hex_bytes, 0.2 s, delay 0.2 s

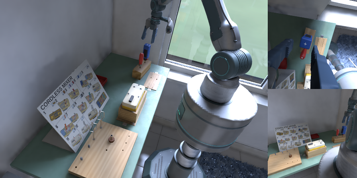R 193 616 1234, 1 100 -1, 89 -1 -46, 58. Base. Camera 1661, 7 66 75, 99 -10 0

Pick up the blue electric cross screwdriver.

7FD7F68798008008005C1800800800
